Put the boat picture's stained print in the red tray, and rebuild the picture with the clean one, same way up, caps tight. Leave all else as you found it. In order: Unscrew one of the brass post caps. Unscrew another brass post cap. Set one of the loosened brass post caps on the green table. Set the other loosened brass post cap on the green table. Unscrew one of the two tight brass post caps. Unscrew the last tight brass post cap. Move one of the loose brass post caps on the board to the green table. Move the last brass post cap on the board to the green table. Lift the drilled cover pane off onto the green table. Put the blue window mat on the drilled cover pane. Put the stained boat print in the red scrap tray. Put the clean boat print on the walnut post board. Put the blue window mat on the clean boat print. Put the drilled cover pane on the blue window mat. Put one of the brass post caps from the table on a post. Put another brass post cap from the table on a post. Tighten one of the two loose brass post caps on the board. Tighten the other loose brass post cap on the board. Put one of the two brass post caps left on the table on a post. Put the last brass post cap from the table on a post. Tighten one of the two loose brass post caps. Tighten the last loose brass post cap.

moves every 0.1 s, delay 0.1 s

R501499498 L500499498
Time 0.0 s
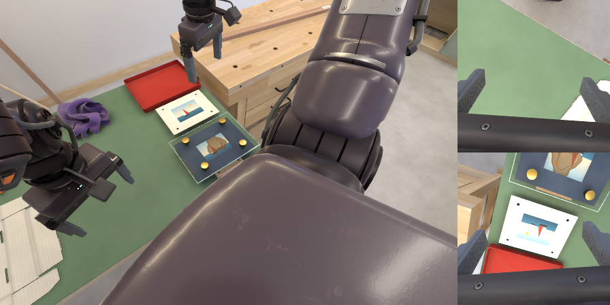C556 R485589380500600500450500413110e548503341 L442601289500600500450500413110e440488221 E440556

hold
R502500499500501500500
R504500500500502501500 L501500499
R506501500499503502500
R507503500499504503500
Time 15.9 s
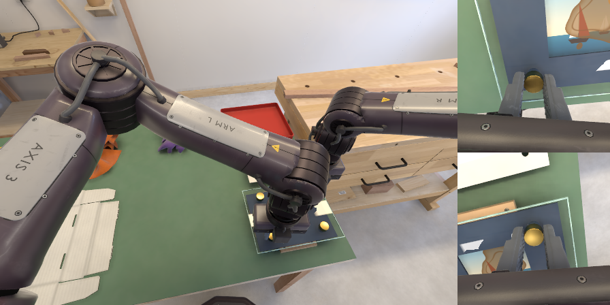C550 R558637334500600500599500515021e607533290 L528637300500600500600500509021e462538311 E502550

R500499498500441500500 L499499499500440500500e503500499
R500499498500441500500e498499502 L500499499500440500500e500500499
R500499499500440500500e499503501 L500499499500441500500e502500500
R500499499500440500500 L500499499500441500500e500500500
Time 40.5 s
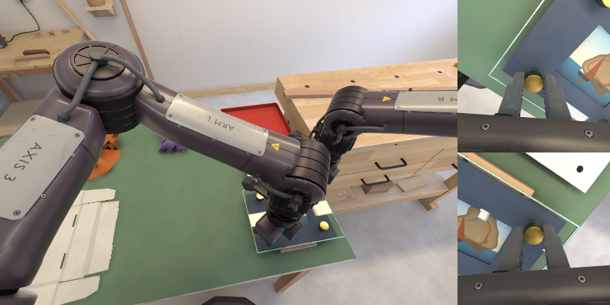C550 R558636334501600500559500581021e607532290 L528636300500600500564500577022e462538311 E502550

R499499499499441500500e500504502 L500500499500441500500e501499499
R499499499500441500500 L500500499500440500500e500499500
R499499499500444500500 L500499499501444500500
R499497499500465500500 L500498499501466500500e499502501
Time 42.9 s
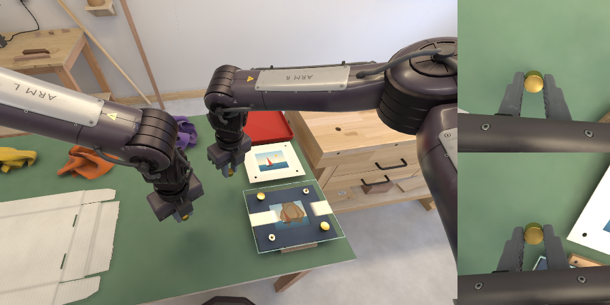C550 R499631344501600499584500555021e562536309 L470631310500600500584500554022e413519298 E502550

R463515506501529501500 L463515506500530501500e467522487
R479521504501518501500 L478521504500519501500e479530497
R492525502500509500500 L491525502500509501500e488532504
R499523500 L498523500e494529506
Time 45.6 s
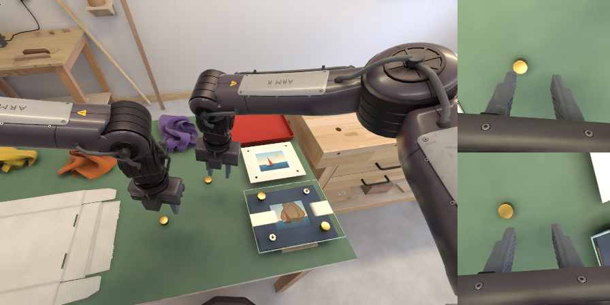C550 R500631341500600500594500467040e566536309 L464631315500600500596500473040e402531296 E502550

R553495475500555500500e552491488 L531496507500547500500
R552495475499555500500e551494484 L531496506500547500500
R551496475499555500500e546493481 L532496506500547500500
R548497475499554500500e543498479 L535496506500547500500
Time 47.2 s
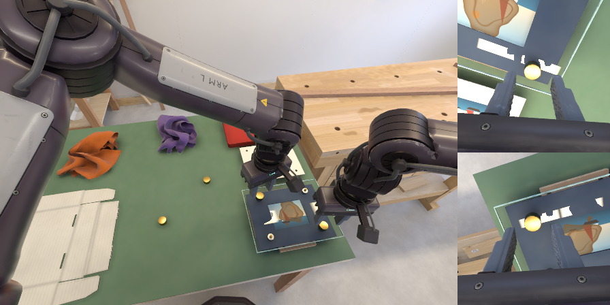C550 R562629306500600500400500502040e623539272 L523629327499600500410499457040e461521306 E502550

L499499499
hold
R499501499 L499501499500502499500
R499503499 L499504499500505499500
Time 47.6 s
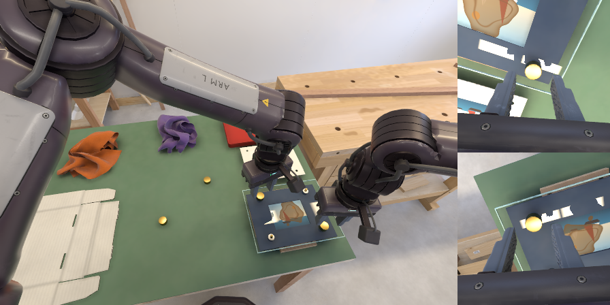C550 R563629306500600500400500502040e623539271 L523629327499600500410499457040e461521306 E502550

R499507499 L498507499500507500500
R499511499500499499500 L499511499501509500500
R499513499 L500512499501508500500
R499512499e496501506 L499512499500506499500
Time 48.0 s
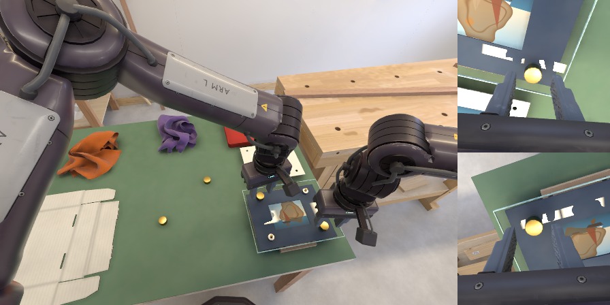C550 R563633306500600500400500502040e623540272 L523632327500600500406500467040e462522307 E502550

R499509499500500500500 L499510499
R499505499 L498506499500501500500
R499503498 L499503499
hold
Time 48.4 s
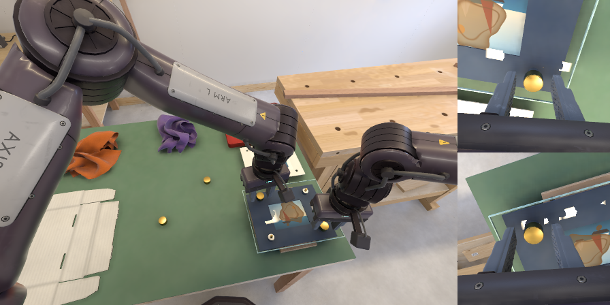C550 R563637306501600500400501501040e622541274 L523637327500600500404500472040e463524307 E502550

hold
R499499500500500500460 L499499499500500500460
hold
R499499499
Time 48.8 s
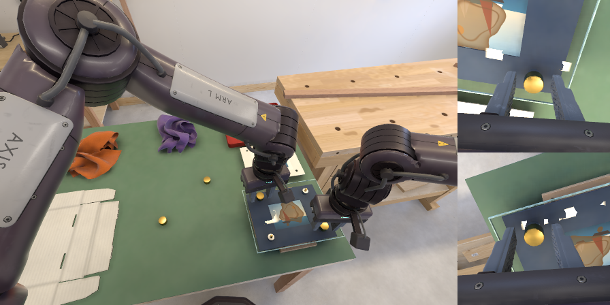C550 R563637306500600500400500501040e622541274 L523637327500600500404500472040e463525307 E502550

hold
hold
hold
hold
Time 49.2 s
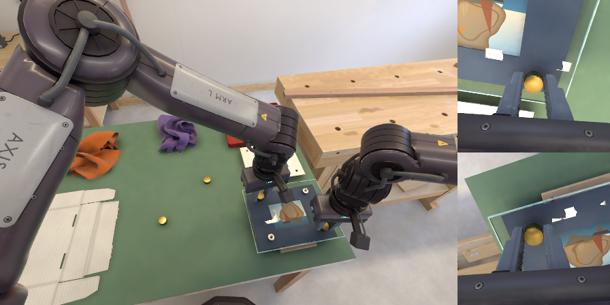C550 R563637306500600500400500502022e622541274 L523637327500600500404500472022e464525307 E502550

hold
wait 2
R499499499500475500500 L499499499500475500500
R499499499500450500500 L499499499500450500500
R499499499500441500500e498495502 L499499499500441499500
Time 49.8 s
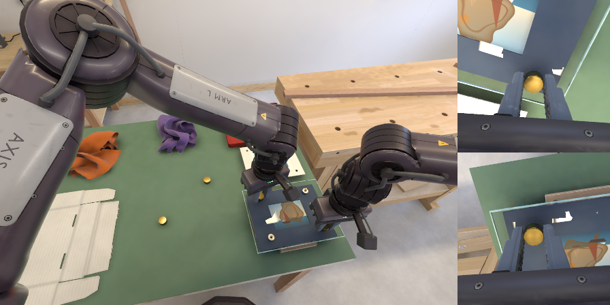C550 R563637306500600500403500476021e622541274 L523637327500600500414500449022e463526308 E502550

R499499499500441500500 L499499499500441499500
R499499499500441500500 L499499499500441500500
R499499498500440500500e497495502 L499499499500440500500
R499499498499440500500 L499499499500440500500
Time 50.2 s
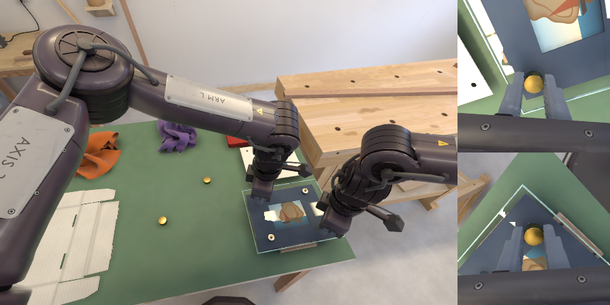C550 R563637306500600500458500409021e622540274 L523637327500600500486500401022e458534311 E502550

R499499498499441500500 L499499499500441500500
R499499498500441500500e498495503 L499499499500441500500e500507500
R499499499500441500500 L499499499500441500500e502502500
R499499499500440500500 L499499499500441500500e501501500
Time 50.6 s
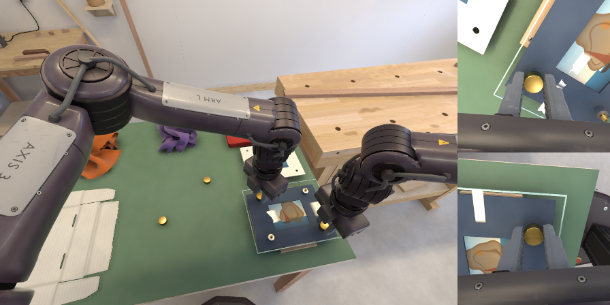C550 R563637306500600500544500410021e621537274 L523637327500600500569500427022e456540312 E502550

R499499499500440500500e500503501 L499499498500441500500e501501500
R499499499500441500500 L499499498500441500500e502502500
R499499498500441500500 L499499498500440500500e501501500
R499499498500441500500 L499499498500440500500e504498499
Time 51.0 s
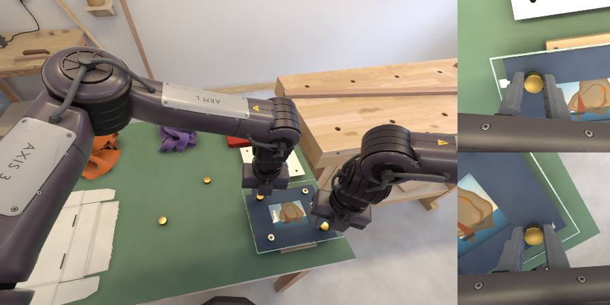C550 R563637306500600500598500479021e621537274 L523637327500600500600500508022e456541312 E502550

R499499498500441500500 L500499498500441500500e502501500
R499499498500441500500e500504501 L500499499500441500500e503500499
R499499499499440500500 L500499499500441500500e501501500
R499499499500440500500 L500499499500441500500e501502500
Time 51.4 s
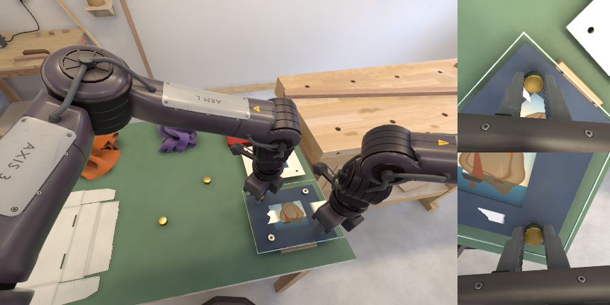C550 R563637306500600500578500563021e621536274 L523637327500600500556500583022e456540312 E502550

R499499499500441500500 L500499499500441500500e501500500
R499499499500441500500e499500501 L500499499500441500500e500501501
R499499499500441500500e502508500 L500499499500441499500e502501499
R500499499500441500500 L500499499500441499500e501500500
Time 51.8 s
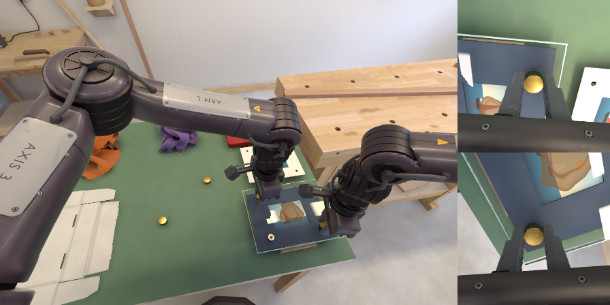C550 R563637306500600500499500600021e621535274 L523637327500600500470500595022e456541312 E502550

R500499499500445500510 L500499499500444499510e501502500
R499499499500465500500 L499499499500465500500
L499499499500488500500
R499499499500498500500
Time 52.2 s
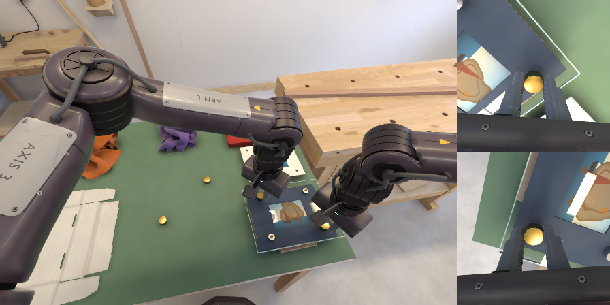C550 R563637306500600500440500580026e621536274 L523637327500600500419500559022e456540312 E502550

hold
hold
R499499499500504499500 L498499499500504500500
R499499499500525499500 L499499499500525500500
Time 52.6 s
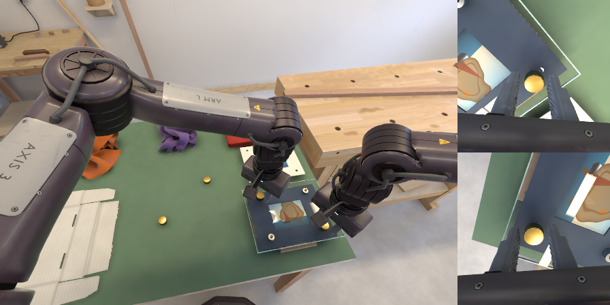C550 R563637306500600500440500580031e621536274 L523637327500600500419500559032e456541313 E502550

R499499499500547500500 L499499499500547500500e506486497
R500499499500557500500 L499500498500557500500
R500499499500559500500 L499499498500559500500
R499500499501560500500 L499499499500559500500e509482494
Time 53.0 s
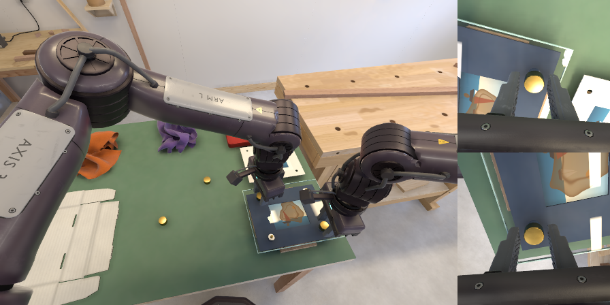C550 R563637306500600499505501600031e621538274 L523637327500600500476500597032e458536312 E502550

R499500499501560499500 L499499500500559500500
R499499499500559500500e499502501 L499499499500559500500
R499499499500559500500 L499499499500559499500
R499499499500559500500 L499500499500559499500
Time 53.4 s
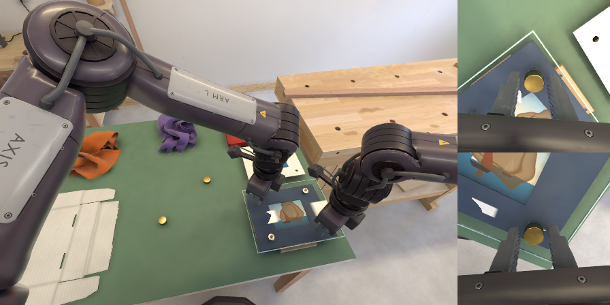C550 R563637306500600499581500558031e622540274 L523637327500600500561500580032e461528309 E502550

R499499499500559500500 L499500499500559500500e508491495
R499499499500559499500 L499499499501559500500e505495497
R499499499500559499500 L499499499501559500500e501501500
R498499499501559499500 L499499499500559500500e500503501
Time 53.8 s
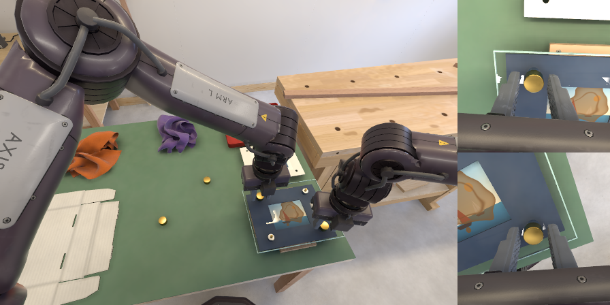C550 R563637306500600499596499473031e622542273 L523637327500600500600500502032e464523307 E502550

R498499499501560500500 L499499499500559500500e500503501
R499499499500560500500 L499499499500559500500e500502501
R500499499500559500500 L499499499500559500500e502501500
R500500499500559499500 L499499500500559500500e502499499
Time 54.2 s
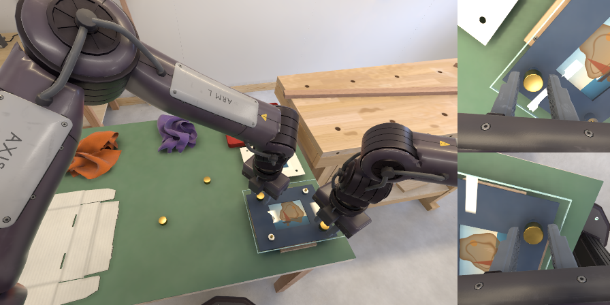C550 R563637306500600499539499408031e623543273 L523637327500600500565500424032e464524307 E502550

R499500499500559499500 L499500499500560500500e501501500
R499499499500559500500 L499500499500560500500e500503501
R499499499501560500500 L499499499500559500500e500503501
R499499499500560500500 L499499499500559500500e500502501
